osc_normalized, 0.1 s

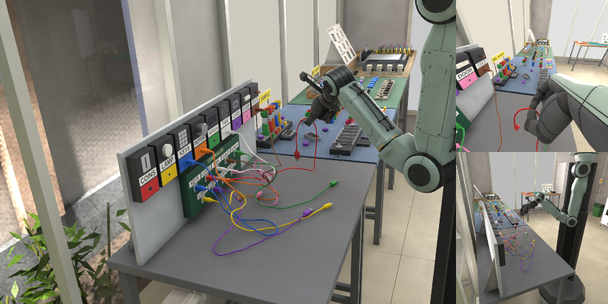R 169 -469 1089, 34 -43 -84, -78 -62 0, 0, tips 23 45 129, 26 63 131, 8 54 76, -13 51 68. Base. Camera 825 767 1550, -26 -89 -36, -95 31 -8

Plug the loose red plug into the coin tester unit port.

[0.000, 0.000, 0.000, 0.000, 0.000, 0.000, 0.99, 0.000, 0.000, 0.000, 0.000, 0.000, 0.000, 0.000, 0.000, 0.000, 0.000, 0.000, 0.000, 0.000, 0.000, 0.000]
